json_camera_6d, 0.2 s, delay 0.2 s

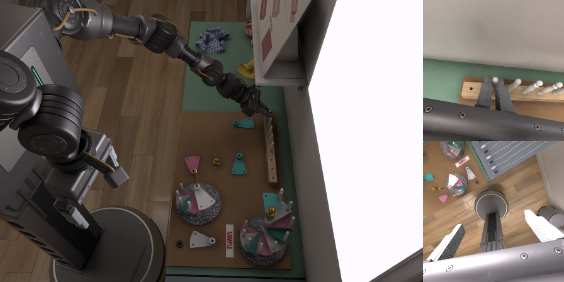R -206 93 624, 1 57 82, -29 79 -54, 110. L 226 -109 1364, 78 46 43, -17 81 -56, 9. Base. Camera 1140, -1 -57 -82
{"right": {"position": [-0.206, 0.093, 0.624], "rotation": [0.956, 0.238, -0.172, -0.294, 0.787, -0.542], "gripper": 0.110}, "left": {"position": [0.226, -0.109, 1.364], "rotation": [0.604, -0.366, -0.708, -0.165, 0.812, -0.560], "gripper": 0.009}, "base": [0.000, 0.000, 0.000]}

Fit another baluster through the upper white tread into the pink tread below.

{"right": {"position": [-0.206, 0.093, 0.624], "rotation": [0.956, 0.238, -0.172, -0.294, 0.787, -0.542], "gripper": 0.110}, "left": {"position": [0.227, -0.114, 1.357], "rotation": [0.604, -0.366, -0.708, -0.165, 0.812, -0.560], "gripper": 0.000}, "base": [0.000, 0.000, 0.000]}
